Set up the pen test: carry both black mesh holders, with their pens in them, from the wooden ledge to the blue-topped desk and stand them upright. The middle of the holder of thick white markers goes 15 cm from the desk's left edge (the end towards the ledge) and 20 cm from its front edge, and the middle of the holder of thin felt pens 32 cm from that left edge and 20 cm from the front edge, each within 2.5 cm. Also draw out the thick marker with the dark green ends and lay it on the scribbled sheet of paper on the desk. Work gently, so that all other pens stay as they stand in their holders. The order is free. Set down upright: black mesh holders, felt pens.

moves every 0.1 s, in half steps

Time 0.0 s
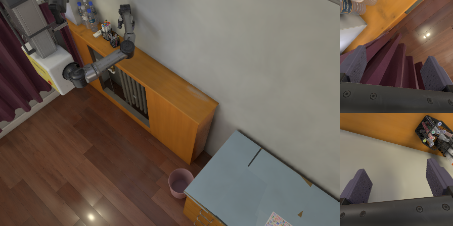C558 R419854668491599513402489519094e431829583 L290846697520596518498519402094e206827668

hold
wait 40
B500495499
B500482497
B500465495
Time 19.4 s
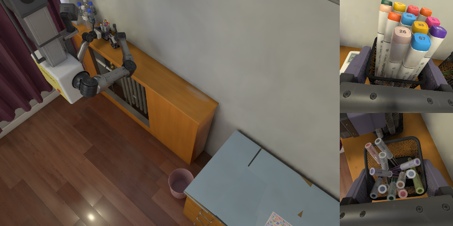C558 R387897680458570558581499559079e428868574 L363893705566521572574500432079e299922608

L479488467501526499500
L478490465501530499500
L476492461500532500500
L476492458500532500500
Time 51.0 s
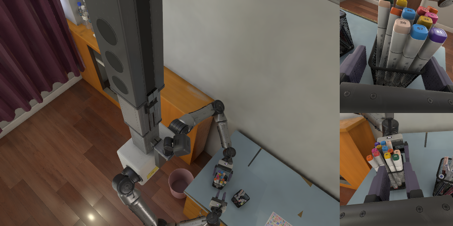C558 R587914364538511592593500462026e490925310 L591931393463521409407500538094e585894507

L529474571501502499500
L530460573507502496500
L527446564513504495500
L521434553518506492500
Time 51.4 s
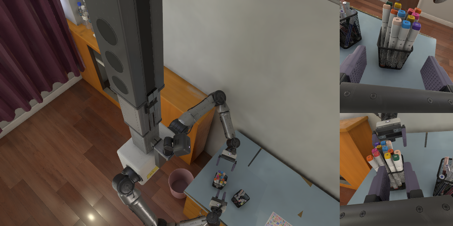C558 R587914365538511592593500462026e490925310 L597922408462528412408500539094e585874514

L517428543524506490500
L512428531529506487500
L506432522534508485500e490380488
R500500500 L505438515534508485500e488388478
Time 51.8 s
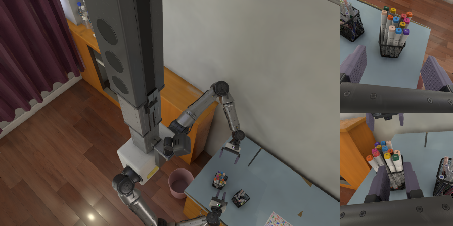C558 R587914364538511592593500462026e490925310 L600907414462550422410500544094e585845512

L503444511531508485500
L502460507522506488500
L502474504514504491500
hold
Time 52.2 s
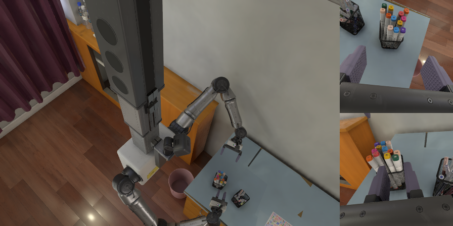C558 R587914365538511592593500462026e490925310 L600900415464564432412500547094e582827507

L500496500
hold
hold
R503506508506500497500
R506514520511500494500
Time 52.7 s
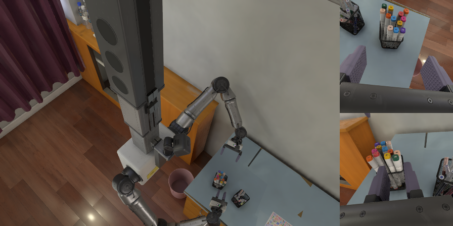C558 R587914365538509592593500462026e490925311 L600899415464564432412500547094e582827507

R512520536517500494500
R515522548520500491500
R515518548515500493500
R514510541510500496500
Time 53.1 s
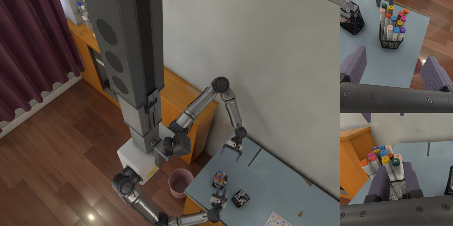C558 R590918374538496593593499462026e492931321 L600899415464564432412500547094e582827507

R512502528506500497500
R509500520
R504500510
hold
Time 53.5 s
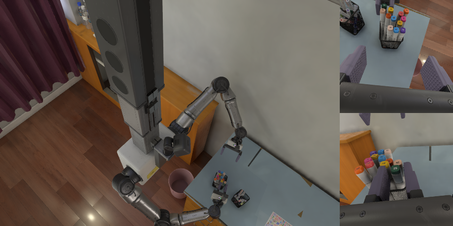C558 R592919378538493592593499462026e494932325 L600899415464564432412500547094e582827507

R500500500
R500500500500500500483
hold
hold
